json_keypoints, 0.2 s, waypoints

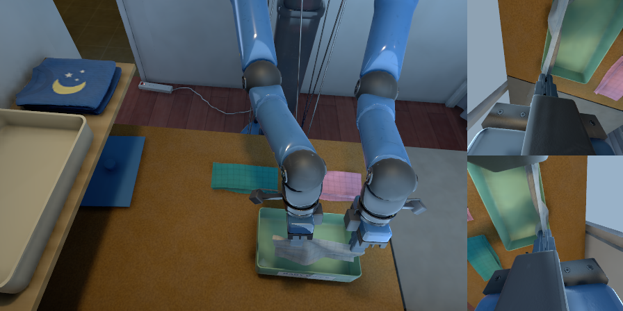R 744 -27 202, 24 12 -96, 97 0 24, 2. L 745 110 202, 22 6 -97, -98 0 -22, 3. Base. Camera 969 -162 862, -55 -4 -83, -9 100 2
{"right": {"points": [715.6, -42.3, 317.5, 733.0, -27.5, 199.1, 754.7, -27.4, 204.5]}, "left": {"points": [718.5, 103.0, 319.3, 733.9, 110.1, 200.0, 756.0, 110.1, 205.0]}, "base": [0.0, 0.0, 0.000]}

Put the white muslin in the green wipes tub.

{"right": {"points": [715.3, -42.5, 313.0, 733.8, -28.1, 194.9, 753.2, -28.0, 199.6]}, "left": {"points": [717.7, 102.3, 314.1, 734.3, 109.7, 195.1, 753.8, 109.8, 199.5]}, "base": [0.0, -0.2, -0.001]}
